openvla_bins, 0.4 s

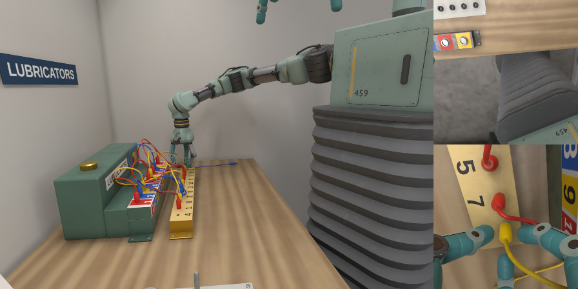R -131 76 1005, 3 97 24, -81 -12 58, 28, tips 0 -22 146, 19 11 146, -19 11 147. L 131 -249 446, 3 97 23, -48 -19 86, 142, tips 0 82 147, 71 -41 147, -71 -41 147. Base. Camera 384, -3 -97 -23

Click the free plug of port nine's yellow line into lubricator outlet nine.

138 99 124 127 127 128 51 128 128 128 128 128 128 128 128 128 128 128 128 128 128 128 255 128 128 128 128 128 128 128 128 128 128 128 128
